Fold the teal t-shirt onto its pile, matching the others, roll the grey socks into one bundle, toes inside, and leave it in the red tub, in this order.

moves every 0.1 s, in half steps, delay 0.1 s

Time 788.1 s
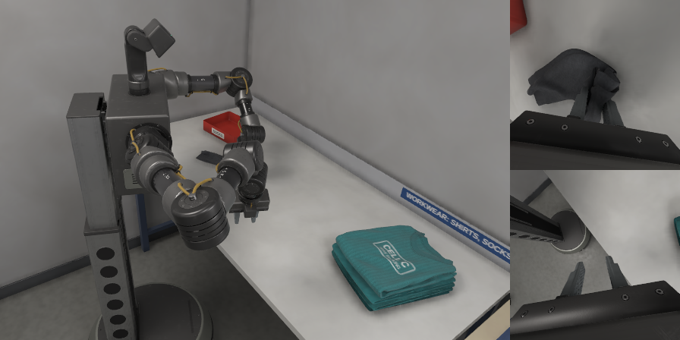C532 R505695491493594534598500519039e482630412 L493757656479587545537550422026e492653663

L500502500e509498480
L501500498502500501500
hold
hold
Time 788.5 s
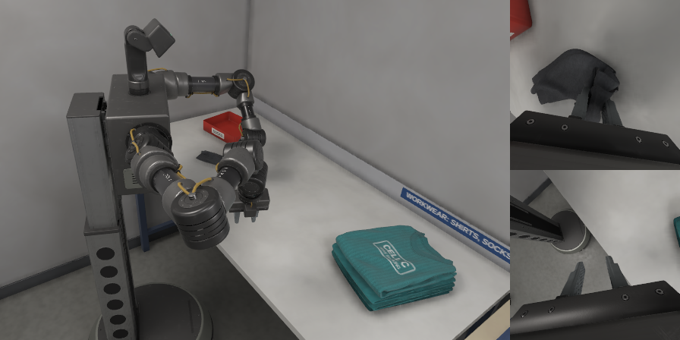C532 R505695491493594533598500519039e482630412 L493757656478585548536553424023e494653658

hold
L499500502497500498500
L499500502492500497500
L499498502485500494500
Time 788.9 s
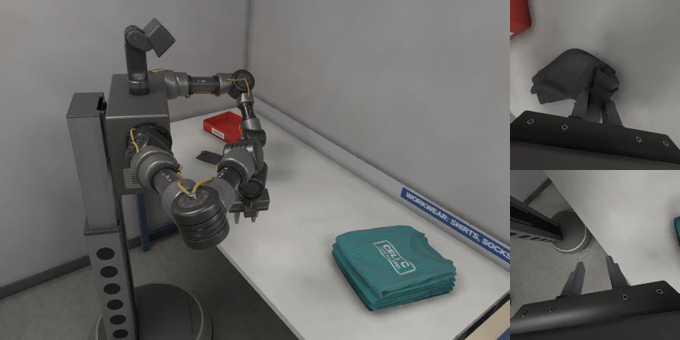C532 R505695491493594534598500519039e482630412 L493757656478585548536553423023e494653659

L498498503478498490497
L497498505473498486496
L497498505469498485508e443492589
L498496503467498484500e428498599
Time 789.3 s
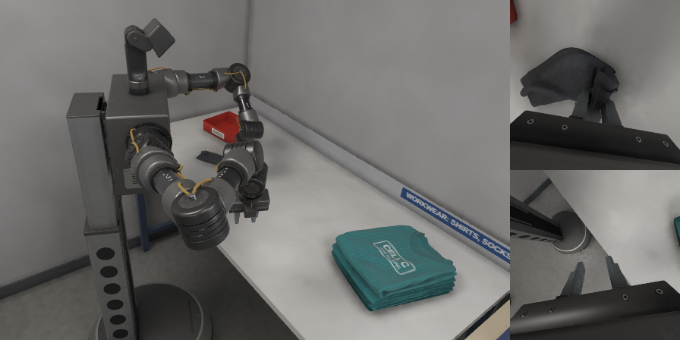C532 R505695491493594534598500519039e482630412 L492757657483592535540539417019e488649671

L498496503467496484500
L497496505467496484500e414514588
L499492504468496483500e406516586
L495496507468494483500e404520574
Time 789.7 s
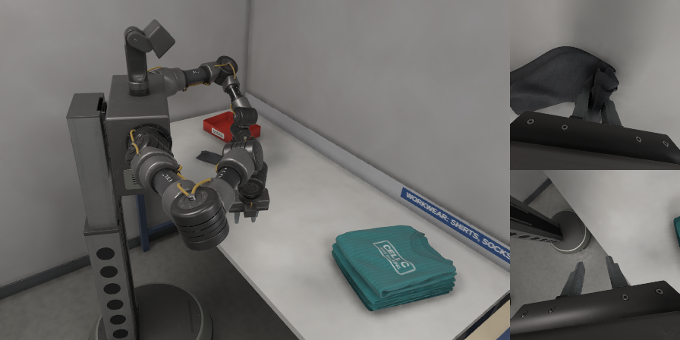C532 R505695491493594534598500519039e482631412 L492756657494599512545514412021e472650690

L497496505468494483500
L497494505468496483500
L497496505470496484500
L497496505468494483500
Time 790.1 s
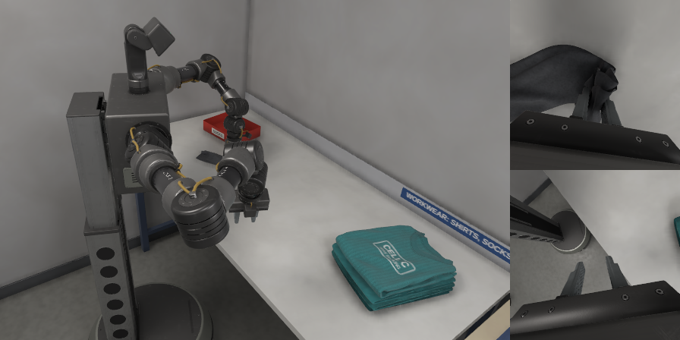C532 R505695491493594534598500519039e482630412 L491755658506599490548488413021e453653704

L497498505468494483500
L495496507469494481500
L495496507469494481500
L495498507469494481500
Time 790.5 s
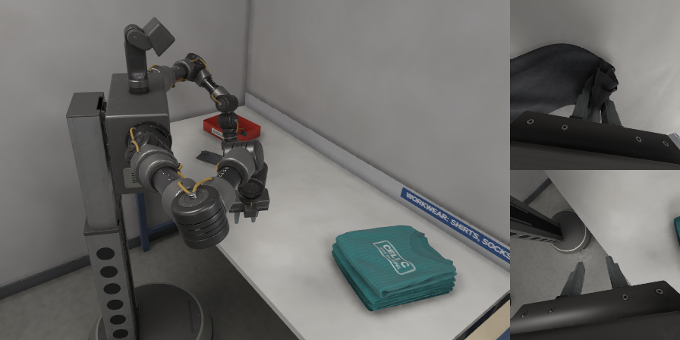C532 R505695491493594534598500519039e482630412 L491754660519593469548464420021e436655711

L498500506469494481500
L497500508471494479500
L495500507471494479500
L495500507471494479500
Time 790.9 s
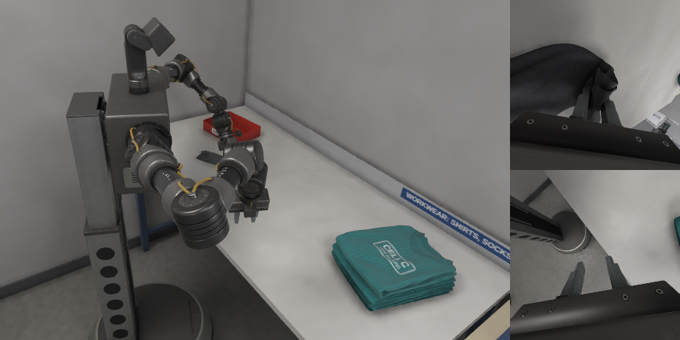C532 R505695491493594534598500519039e482630412 L490754661532581451545442432021e422658714

L495500507471494479500
L495500507474494482500
L495500507477494484500
L497500505484496489500
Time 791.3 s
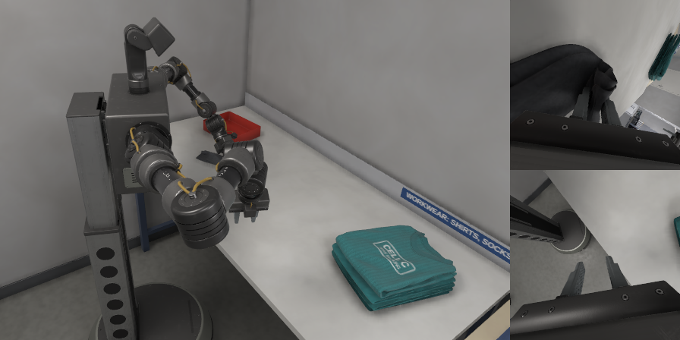C532 R505695491493594534598500519039e482630412 L489754662545565438538424448021e415662714

L498500503490498493500
hold
hold
hold
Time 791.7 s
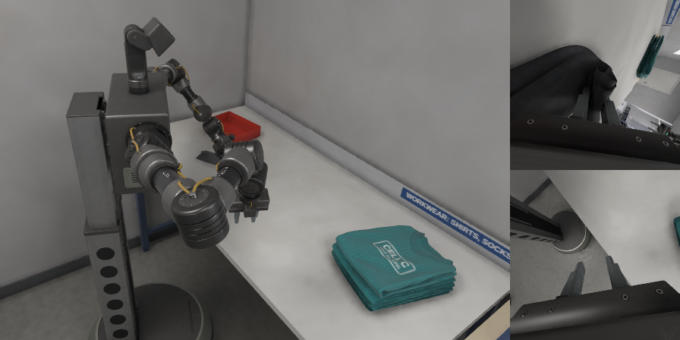C532 R505695491493594533598500519039e482630412 L489754663550556434534417455021e413664714

L500500497500500500503
L501498496500500500510
L503496495
L502494497500500500507
